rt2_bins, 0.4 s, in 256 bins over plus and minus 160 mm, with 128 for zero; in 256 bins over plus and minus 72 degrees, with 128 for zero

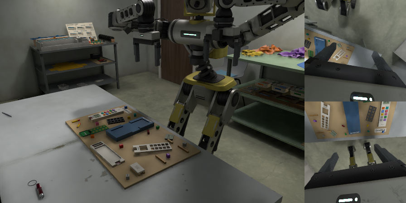R 404 -1 1014, 0 0 -100, 0 -100 0, 110. L 293 277 1037, 0 0 -100, 0 100 0, 110. Base. Camera 1114 746 1250, -65 -66 -38, -71 71 -2

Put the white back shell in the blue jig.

0 128 128 128 128 128 128 0 128 128 128 128 128 128 0 205 124 118
